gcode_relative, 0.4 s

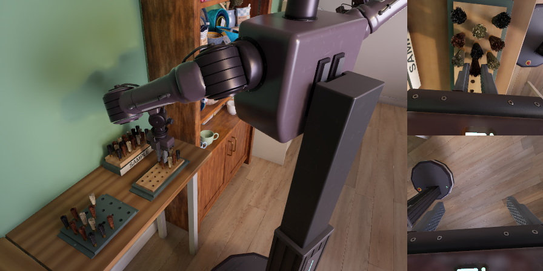R 192 -590 490, 0 0 -100, 0 -100 0, 110. L 485 173 85, 0 0 -100, -92 -39 0, 18. Base. Camera -357 598 839, 65 -51 -56, -61 -79 1

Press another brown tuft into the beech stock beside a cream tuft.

T1 G91 G1 X-0.8 Y-0.3 Z0.0
T2 G91 G1 X-0.5 Y0.2 Z-10.5 A0.0 B0.0 C0.0 S0.0
